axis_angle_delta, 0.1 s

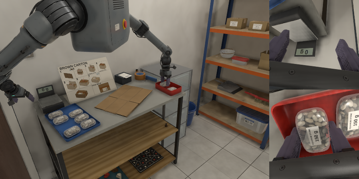R -232 -657 48, 0 0 -100, -77 64 0, 55. L 587 10 163, 18 -55 -82, 95 31 0, 94. Base. Camera -379 809 714, 25 -86 -44, -96 -26 -3

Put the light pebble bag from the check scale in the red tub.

right position: 0.0 -0.1 -2.4; rotation: -1.00 0.07 0.04 0.3; gripper: 4.0
left position: 0.0 0.0 0.0
base: 0.0 0.0 0.0
